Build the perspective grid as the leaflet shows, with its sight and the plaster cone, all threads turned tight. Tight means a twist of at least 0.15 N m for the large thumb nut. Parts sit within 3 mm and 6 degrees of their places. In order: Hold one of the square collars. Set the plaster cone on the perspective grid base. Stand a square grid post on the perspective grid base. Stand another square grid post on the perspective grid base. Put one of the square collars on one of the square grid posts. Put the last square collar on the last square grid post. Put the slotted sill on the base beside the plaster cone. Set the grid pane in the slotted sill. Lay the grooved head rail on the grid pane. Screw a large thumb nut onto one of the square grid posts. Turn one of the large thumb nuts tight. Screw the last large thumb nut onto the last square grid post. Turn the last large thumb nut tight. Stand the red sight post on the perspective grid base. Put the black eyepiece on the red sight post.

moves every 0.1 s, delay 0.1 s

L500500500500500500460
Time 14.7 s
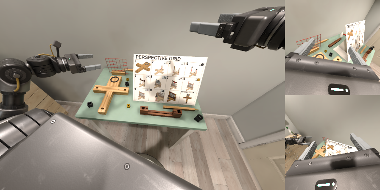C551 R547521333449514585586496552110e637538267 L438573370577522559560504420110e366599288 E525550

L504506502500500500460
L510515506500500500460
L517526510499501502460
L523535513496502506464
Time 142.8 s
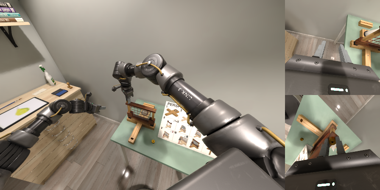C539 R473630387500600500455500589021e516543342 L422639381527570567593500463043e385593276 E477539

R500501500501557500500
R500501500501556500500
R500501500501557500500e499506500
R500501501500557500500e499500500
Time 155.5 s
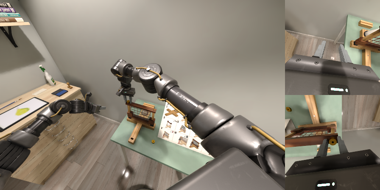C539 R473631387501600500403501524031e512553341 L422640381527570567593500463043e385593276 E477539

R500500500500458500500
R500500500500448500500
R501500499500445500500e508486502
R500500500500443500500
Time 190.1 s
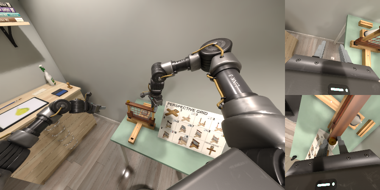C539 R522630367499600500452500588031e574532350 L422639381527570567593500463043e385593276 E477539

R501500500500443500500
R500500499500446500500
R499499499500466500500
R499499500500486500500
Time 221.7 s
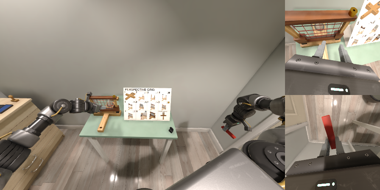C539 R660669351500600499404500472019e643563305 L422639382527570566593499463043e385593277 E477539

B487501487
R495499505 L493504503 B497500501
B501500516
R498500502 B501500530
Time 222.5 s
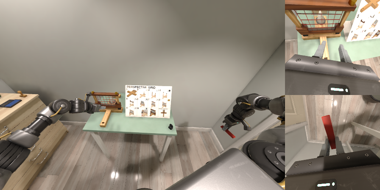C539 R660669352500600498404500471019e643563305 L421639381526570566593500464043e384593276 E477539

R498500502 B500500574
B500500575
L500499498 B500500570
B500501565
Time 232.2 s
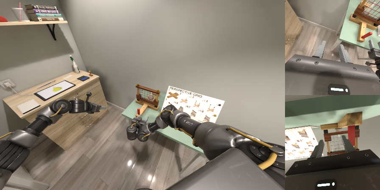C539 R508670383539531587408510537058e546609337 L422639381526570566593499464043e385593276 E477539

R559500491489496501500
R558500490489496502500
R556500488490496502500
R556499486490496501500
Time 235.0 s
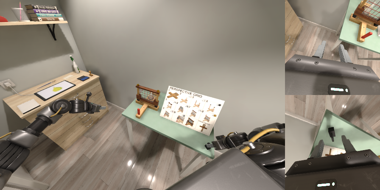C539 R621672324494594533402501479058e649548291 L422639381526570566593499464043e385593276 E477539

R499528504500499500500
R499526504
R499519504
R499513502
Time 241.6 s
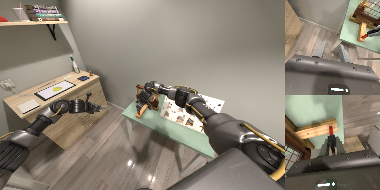C539 R492664396470594517452500412021e561586350 L422639381526570566593499464043e385593276 E477539

R500501500
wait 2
R500501500500499500517
hold
R500501500500500500500
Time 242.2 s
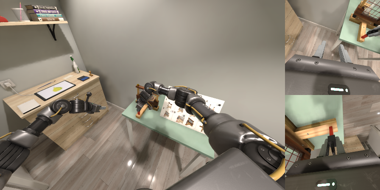C539 R492664396470594516452500412022e560587350 L422639381526570566593499464043e385593276 E477539

hold
hold
hold
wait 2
R504488498
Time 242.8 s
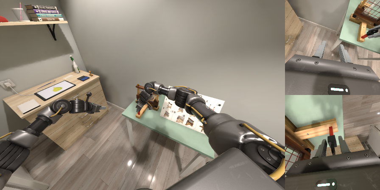C539 R492665396470594516452500412038e560587349 L422639381526570566593499464043e385593276 E477539

R508474496
R511461493
R513455488e523476505
R511455478e525474504
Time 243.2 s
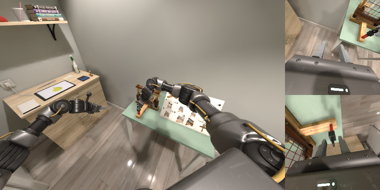C539 R495653394470594517452500412038e566583350 L422639381526570566593499464043e385593276 E477539

R508462467e525471503
R507482456e524479500
R508500450e523487498
R508518453e518502496
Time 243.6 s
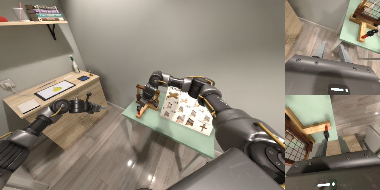C539 R499641380470594517452501412038e576572352 L422639381526570566593499464043e385593276 E477539

R507526462e513513495
R504526475e506514496
R503521486e503511497
R501511494e502507498
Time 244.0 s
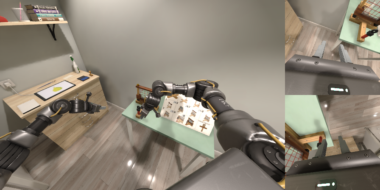C539 R501650366470594517452500412038e581575350 L422639381526570566593499464043e385593276 E477539

hold
hold
R500500500
hold
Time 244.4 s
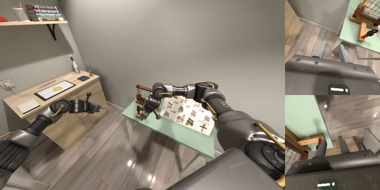C539 R502652365470594516452500412038e582577350 L422639381526570566593499464043e385593276 E477539

hold
hold
hold
hold
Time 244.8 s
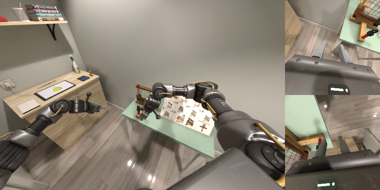C539 R502652365470594516452500412038e582577349 L422639381526570566593499464043e385593276 E477539

hold
hold
hold
hold
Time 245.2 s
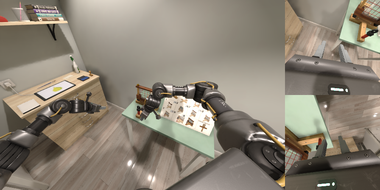C539 R502652365470594516452500412038e582577349 L422639381526570566593499464043e385593276 E477539

done
